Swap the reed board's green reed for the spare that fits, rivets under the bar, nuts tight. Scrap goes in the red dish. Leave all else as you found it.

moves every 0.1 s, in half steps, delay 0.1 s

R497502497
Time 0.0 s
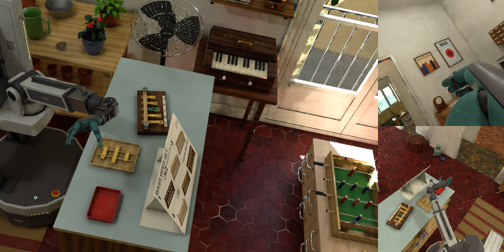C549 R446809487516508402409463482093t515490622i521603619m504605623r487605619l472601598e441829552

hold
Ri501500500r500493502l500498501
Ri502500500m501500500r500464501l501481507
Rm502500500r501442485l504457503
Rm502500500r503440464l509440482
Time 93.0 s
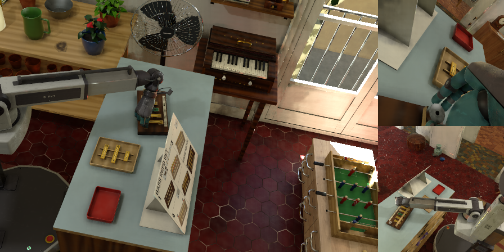C549 R502875574500600500477500403023t516527622i524565623m506565623r492531578l482532570e478824595

R496500502500402500500t500515496i499494499m500493498l502499496
R497500500501396498500t500515495i499493498m500492497r500499496l502499496
R497500500501396498500t500516494i499492498m500491497r500499496l502500496
R497500500500396497500t500517494r500499496l501499496
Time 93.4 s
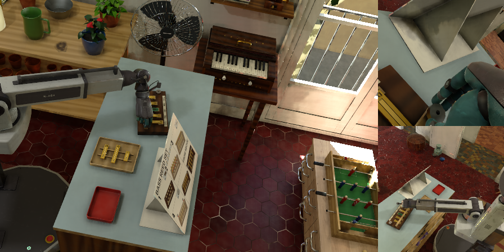C549 R502876574499600500545501411020t516529622i524564623m506565623r492530574l483531565e459823588

R497500500500396497500r500499496l501499496
R497500500501396498500r500499496l500499496
R497502500501396498500
R497502500501398498500r500499496l500500498
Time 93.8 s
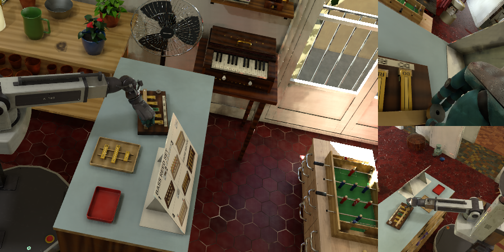C549 R502876574499600500594501466020t517529622i524564623m506564623r492529570l484530560e449823572

R497500500501398498500r500499496l500501498
R498500499501398498500
R500500500503398500500t499517494m500491496r500500497l500501499
R500500500503396500500
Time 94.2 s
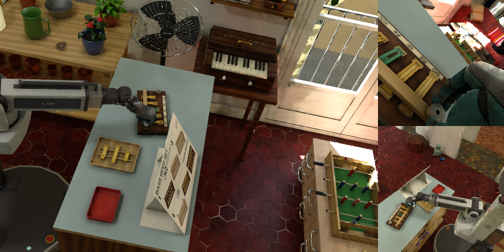C549 R502876574500600498593501538020t517530622i524565623m506565623r492528566l483531557e452822557

R500498500503396500500
R500498500503396500500r500501498
R502498501503396503500
R500496503503396503500
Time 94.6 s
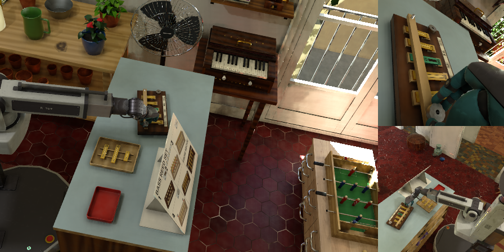C549 R502875574501600499542501591020t517530622i524565623m506565623r492529565l483531557e469823548

R500494503502396501500
R500494503502402501500
R500496503500438503500
R500500503500476503500
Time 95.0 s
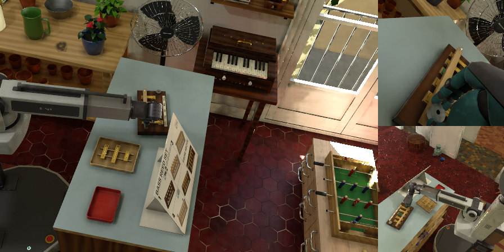C549 R502875574501600500474500597020t515530622i524565623m506565623r492529564l483531557e486822549

R499500502
hold
Rt500515494r499500498
R499494502t500514495i498493498m500491496
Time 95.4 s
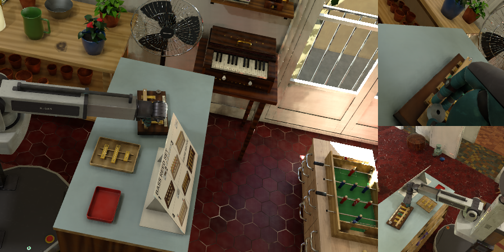C549 R502874574500600500470500595020t515530622i524565623m506565623r492529564l483531557e487822549

R499488502500502500500t500512496i498494499m500492497
R500480503500514500500
R506476502500532500500i499495499
R520486504500558500500t500511497m500493498
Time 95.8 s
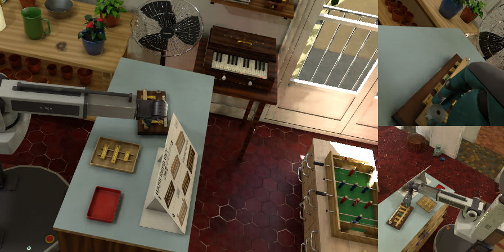C549 R502871574500600500477500597020t515530622i523565623m506565623r492529564l483531557e485819548

R536502503500578500500
R540512504498590499500
R540512504498594499500
R537510505500596497500
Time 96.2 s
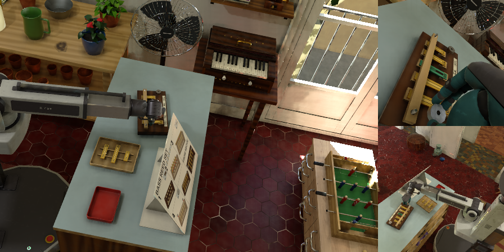C549 R510872574499600499532501595021t514529622i524564623m506566623r492529564l483531557e477820548

R539512503500594497500
R536524503498586496500
R530538504498574496500
R517542504498548496500t502511497i499496499
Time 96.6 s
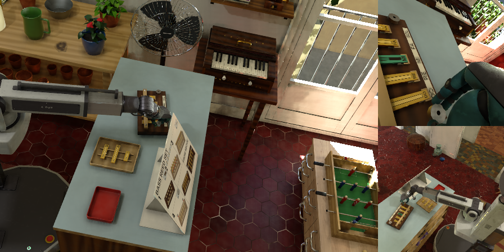C549 R518875574499600500583501556021t514529622i524564623m506566623r492529564l483531557e471824556

R505540504500522497500
R497526503
hold
R497502503498500499500
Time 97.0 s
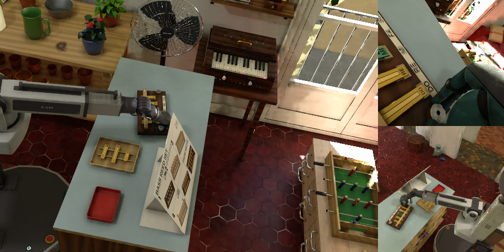C549 R520882574500600500591500543021t515529622i523565623m506565623r492529564l483531557e469828558

hold
hold
Rt501508497i500497499m500495498r500500499
Rt500503499i500499499m500498499
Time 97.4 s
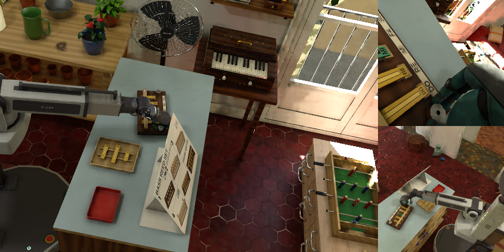C549 R520882574500600500591500542021t515529622i523565623m506565623r492529564l483531557e469828558

Rt500499500i500501500m500501500r499500500l499500500
Rr499500500l499500500
Rt500499500i500501500m500501500r500500499l501500500
Ri500501500m500501500r501500500l501500500
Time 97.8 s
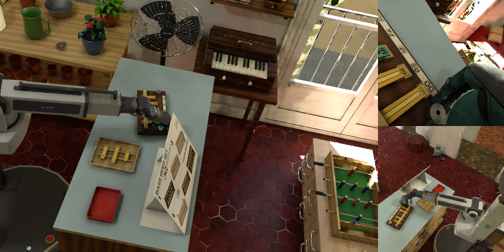C549 R520882574500600500591500542025t515527622i524566622m506567623r492529564l482531556e469828558

Rt500497500i500503500m500503500
Rt500496500i500505500m500505500r500500503l500500502
Rl500500508
Rm500502500r499502509l500500510
Rl500500505
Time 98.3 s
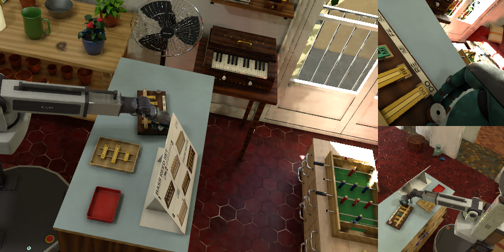C549 R520882574500600500591500542033t515524622i524571622m506572623r492529570l482531562e469828558

Rr500501504l500501507
R499496502r500501503l500501506
R499476502r500501503l500501504
R495456506500504500500r500501503l500501502
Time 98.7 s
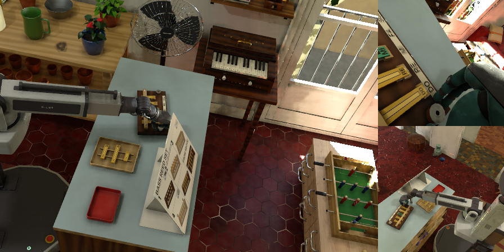C549 R520880574500600500591500542033t515523622i524571622m506572623r492531576l482532569e469827558

R480452528500510500500l501501502
R464462551500516500500
R450480568500522500500
R443496580500526500500
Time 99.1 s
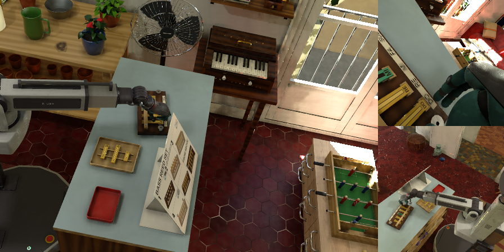C549 R513872583500600500595500532033t515523622i524571622m506572623r492532578l482532570e462820567

R439506585500528500500
R441508583500528500500
R449506572500524500500
R462504557499518502500
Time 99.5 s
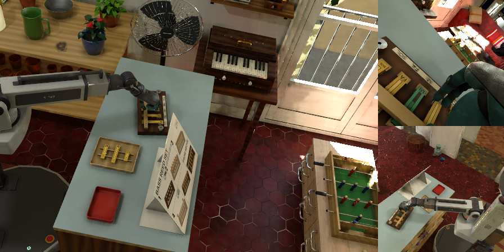C549 R502873599501600500599499513033t515523622i524571622m506572623r492532578l482532570e450821584

R476502532499510502500
R490502512500504500500
hold
hold
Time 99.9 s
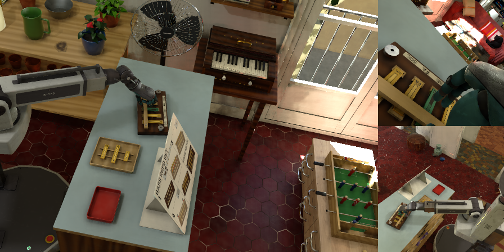C549 R499873603500600500600500509033t515523622i524571622m506572623r492532578l482532570e448821588

R497516503
R497530503
R497534503
R499530502
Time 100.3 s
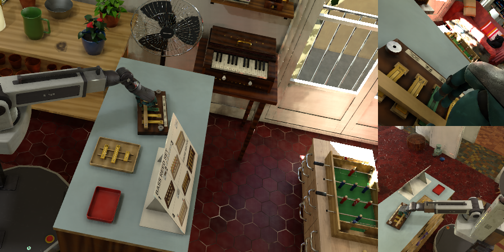C549 R499878604500600500600500509033t515523622i524571622m506572623r492532578l482532570e448825589

R499518502
hold
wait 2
Rt500504500m500496500
Rt500505500i500498501m500494500
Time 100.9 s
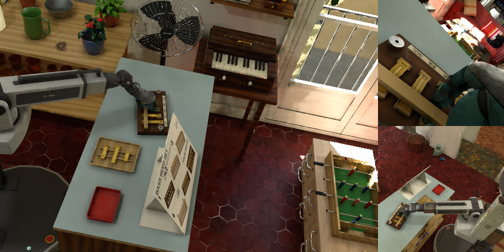C549 R499880603500600500600500509032t515524622i524571622m506571623r492532578l482532570e448826588

Rt500505500m500494500
Rt500504500i500496500m500494500
Rt500504500i500494500m500494500
Rt500504500i500493499m500494500
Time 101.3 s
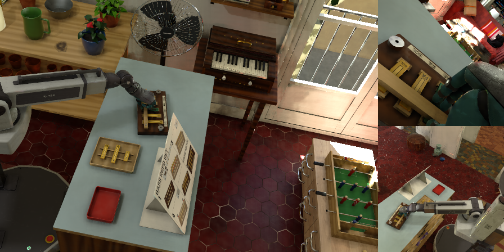C549 R499880603500600500600500509020t515530622i524567623m506563623r492532578l482532570e448826588

Rt500504500i500494499m500494500
Rt500499500i500495499m500499499
Rm500500499
hold
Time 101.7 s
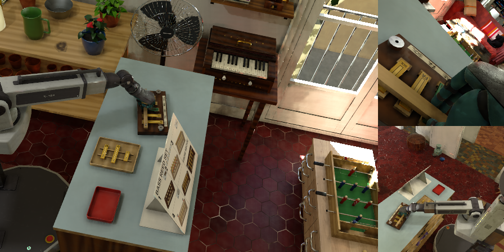C549 R499880603500600500600500509017t515529622i524561622m506561623r492532578l482532570e448826588

Rt500505499i500503501m500497499
Rt501510497i499500500m500494498r500499497l500500498
Rt501515495i499497499m499492497r500499496l501499496
Ri499495499m499491497r500499496
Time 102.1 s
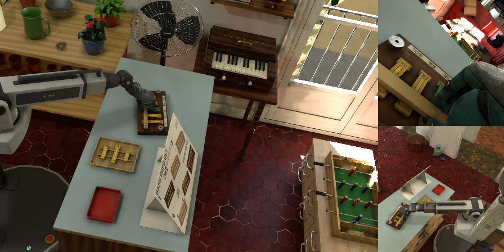C549 R499880603500600500600500509014t515532622i523562623m507561623r492531576l482532568e448826588

R497500503m499490496r500499496l502500496
R497496503r500499496l502500496
R499488502r500499496l501500496
R499478502r500499496l501499496
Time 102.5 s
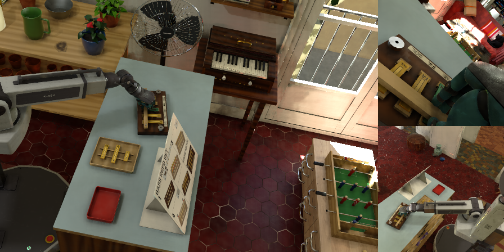C549 R499878604500600500600500509014t515532621i523561623m506561623r492530572l483531563e448825588

R499470502r500499496l500499496
R497466503r500499496l500500496
R497474503r500499496
R497488503r500500496l500500498
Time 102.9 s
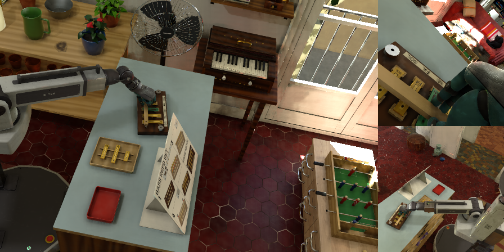C549 R499872603500600500600500509014t515532622i523561623m506560623r492529567l483531558e448820588

hold
hold
R473504504r500500497
R447508509
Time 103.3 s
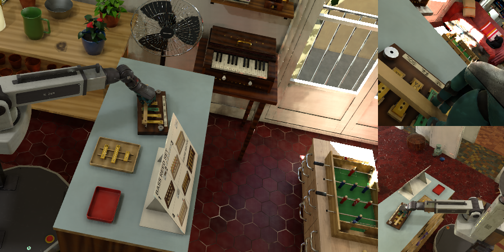C549 R498872604500600500600500509014t515532622i523561623m506560623r492529565l483531557e446820589

R423512512
R416518515
R429538515
R451558509
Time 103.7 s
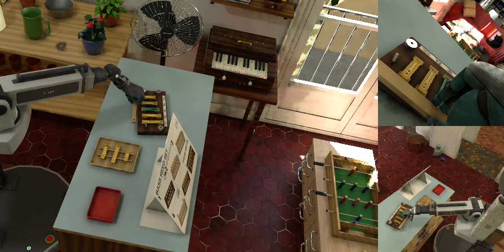C549 R482876606501600500600499509014t515532622i523561623m506560623r492529564l483531557e432824589

R475562506
R489556504
R497542503
R497530500
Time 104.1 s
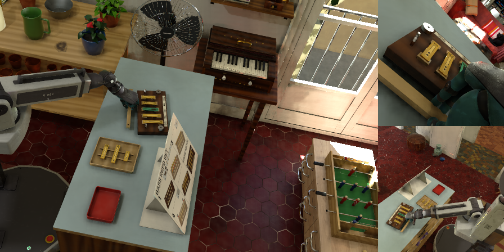C549 R479888607500600500600500509014t515532622i523561623m506560623r492529564l483531557e430833590

R497516500
Rt500512496
R497502503
hold
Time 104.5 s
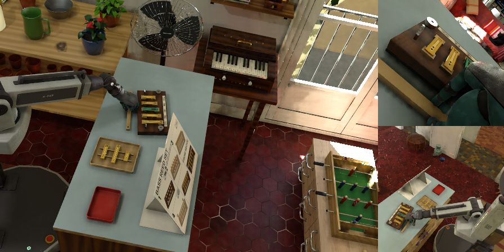C549 R479889607500600500600500509014t515532622i523561623m506560623r492529564l483531557e430834590

Rt500509497i500497499m500493497
Rt500503499i500499500m500498499r500500499
Rt500499500i500501500m500501500r500500499
Rr499500500
Rt500499500i500501500m500501500r499500500
Ri500501500m500501500r500500499
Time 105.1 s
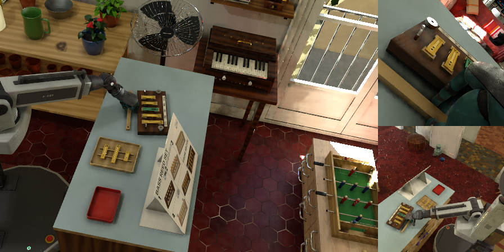C549 R479889607500600500600500509017t516530622i523563623m506561623r492528564l483531557e430834590

Rt500497500i500503500m500503500r500500499
Rt500494500i500507500m500508500r500500503l500500503
Rt500491500i500510500m500511500r500499505l500500505
Rt500492500i500509500m500513500r499501509l500501510
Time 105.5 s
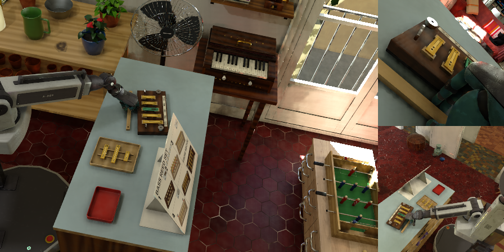C549 R479889607500600500600500509025t515526622i523568623m506564623r492528566l482530558e429834590

Rt500496500m500514500r499501506l500501506
Rm500515501
Rm500516501r500501503l500501502
Rm500517502r500501503l500501502
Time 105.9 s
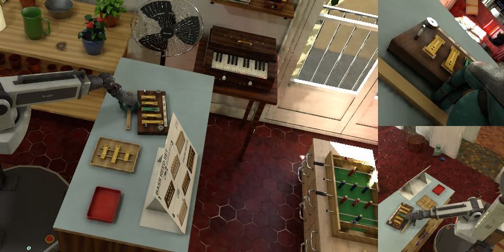C549 R479889607501600500600499509036t515520622i524575623m506568621r491529573l482531565e429834590

Rm500518502r500501503l500501502
Rm500519503r500501503l500501505
R505500504m500520503r500501502
R506480502m501521503l500500502
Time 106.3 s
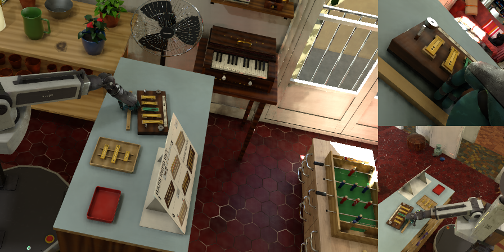C549 R479889607501600500600499508037t515520622i524575623m506570621r491531578l482532570e429834590

R506456502m501522503l500500501
R509432502m501519502
R514418501
R526430500m500496500
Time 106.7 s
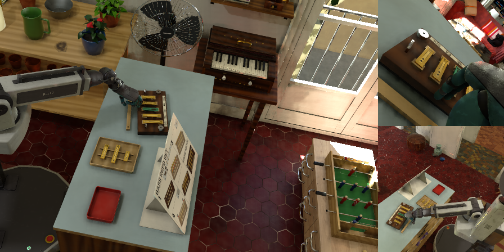C549 R481876607500600500600500509048t515520622i524575623m507591624r491531579l482532570e430823589

R532454498m500486499
R524478499m500486499
Rm500491499
hold
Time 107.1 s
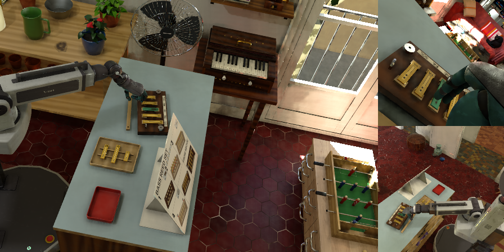C549 R486869606500600500600500509040t515520622i524575623m507577623r491531579l482532570e435818589

hold
hold
Rt500496501i500505500m499496499
Rt499487502i497514500m498488496
Rt499477501i495523497m499470480
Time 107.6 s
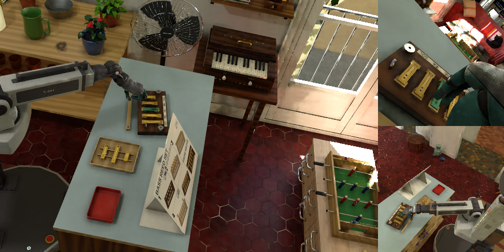C549 R486869606500600500600500509042t515518622i523578623m506573622r491531579l482532570e435818589

Rt500475499i495522495m500468471
Rt501482498i495515496
Rm501491487
Ri498502499m500496493
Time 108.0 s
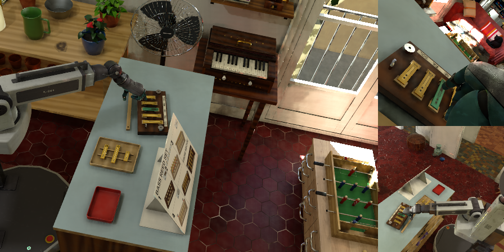C549 R486869606500600500600500509064t515492622i517602619m506539594r491531579l482532570e435818589

Rt500499500m500498494
R499502502500502500500t500502500i500499500
R503502503500514500500t500506500i500496501
R509502502500526500500t500509500i500493502
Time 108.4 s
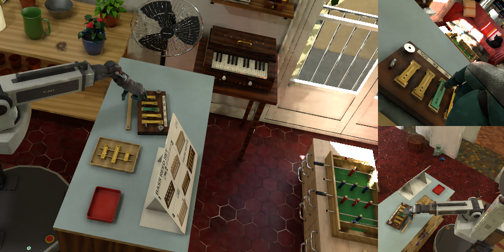C549 R486870606500600500600500507063t515492622i516602619m506537588r491531579l482532570e435818590

R512502502498532499500t499510500i499491503
R514502501500536497500t499509498i499490501
R516502500500542497500t500511491i500489494
R518502499498546499500t500511487i500489488
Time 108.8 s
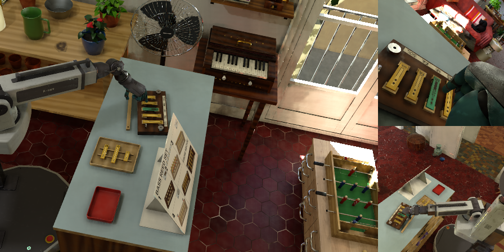C549 R489870606501600500598499483045t515504621i515591621m506537587r491531579l482532570e438819596

R520502501498550499500t501509488i501490485
R520502501500550500500t501509492i501491490
R520502501500550500500t501509495i501490495
R520502501498550499500t501510496i501490498
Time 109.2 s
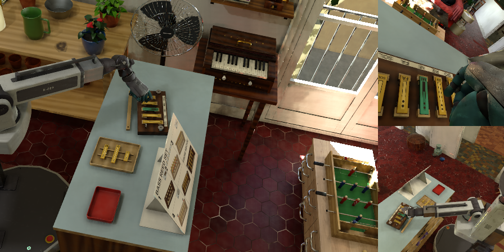C549 R493870605501600500586499449025t516517607i516578606m506537587r491531579l482532570e445819605

R521502499497550500500t501509497i501494499
R521502499497550500500t501504499i501495500
R521502499498550499500t501503500
R518502499498550499500i500497500
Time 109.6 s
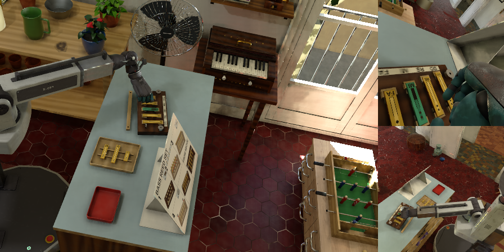C549 R498870604501600499562498422012t517526604i518569605m506537587r491531579l482532570e456819613

R518506499497548500500t500498500
R520510501497546500500t500501499i501496498m501499498r500500498l501500499
R521514499500544500500t499500500i500499500m501500500r500500499l500500501
R520516501500540500500t500501500i500499500l500500501
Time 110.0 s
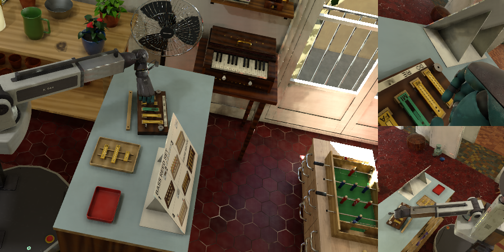C549 R503871604501600498531497405009t518527604i518566605m506536586r491531578l482532570e468821619

R513520500499530502500t500501500i499502500m500500501
R506526499499520502500
R500528500500512500500i500501500
R499526502498508499500
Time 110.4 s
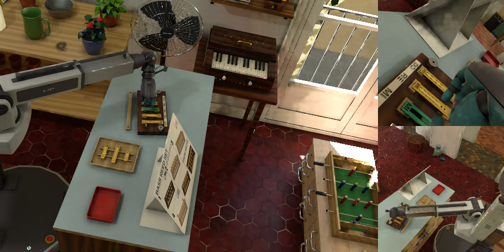C549 R505876603500600497512497401009t517528604i518567605m507536587r491531578l482532570e475825621

R497516503
R497508503500502500500
hold
hold
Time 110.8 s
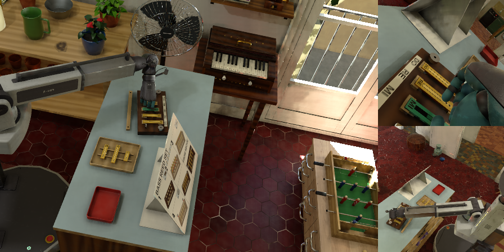C549 R505878603500600497509497400009t517528604i518568605m507536587r492531578l482532570e476827621

R499512502
R500524503
R499528504
R497524503
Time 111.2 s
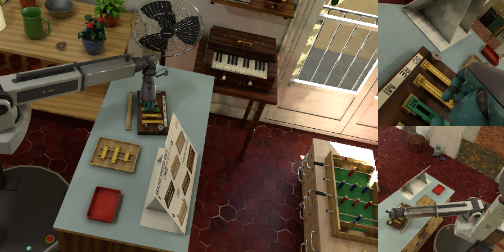C549 R505881604500600497509497400009t517528604i518568605m507536587r491531578l482532570e476830621

R497520500
R497518500
R499512502
hold
